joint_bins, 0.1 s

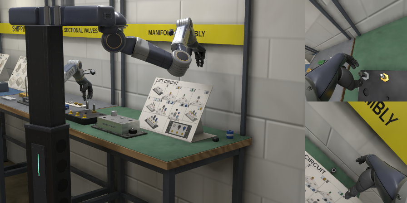R joints 49 73 -53 82 49 -87 21, 604 -330 351, 0 0 -100, 100 -9 0, 96, tips 15 -12 123, 24 105 124, 6 106 125, -10 40 66, -21 39 60. L joints 35 28 -18 79 10 -69 -2, 568 376 118, 0 -1 -100, -97 -25 0, 41, tips 15 -19 125, 24 -75 126, 6 -75 126, -10 -40 66, -22 -40 59. Torso joints 775. Base. Camera -1381 -1355 571, 83 53 -18, 54 -84 0

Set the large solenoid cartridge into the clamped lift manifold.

128 128 128 128 128 128 128 255 128 128 128 128 128 128 128 128 128 128 128 128 128 128 128 132 127 121 122 129 136 129 110 128 128 128 128 128 128 128 128 128 128 128 128 128 128 128 127 128 128 128
